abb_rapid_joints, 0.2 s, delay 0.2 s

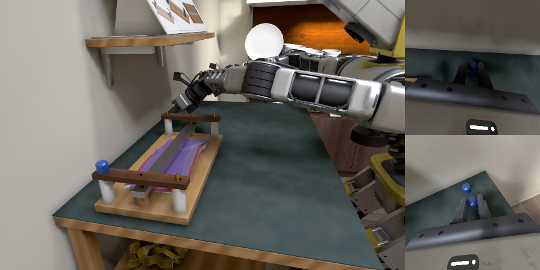R joints 94 62 -101 91 43 -48 -115, 631 -399 43, 80 -20 -57, -24 -97 0, 22. L joints 99 -9 -110 51 63 -50 -113, 671 -100 50, 76 -15 -63, -19 -98 0, 23. Torso joints 256. Base. Camera 335 738 342, 23 -89 -39, -97 -23 -3
T_ROB_R: MoveAbsJ [94.1,62.5,-100.7,91.3,43.3,-47.9,-115.3], vmax, fine, tool0;
T_ROB_R: g_MoveTo 22.4;
T_ROB_L: MoveAbsJ [98.6,-9.0,-109.7,50.7,63.2,-49.6,-112.8], vmax, fine, tool0;
T_ROB_L: g_MoveTo 23.0;
Set_torso [255.9];
Set_base [0.0,0.0,0.0];

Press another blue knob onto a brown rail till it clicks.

T_ROB_R: MoveAbsJ [96.5,62.9,-99.4,96.0,44.9,-51.9,-116.2], vmax, fine, tool0;
T_ROB_R: g_MoveTo 0.0;
T_ROB_L: MoveAbsJ [106.3,-2.8,-107.7,69.4,61.4,-58.2,-103.0], vmax, fine, tool0;
T_ROB_L: g_MoveTo 0.0;
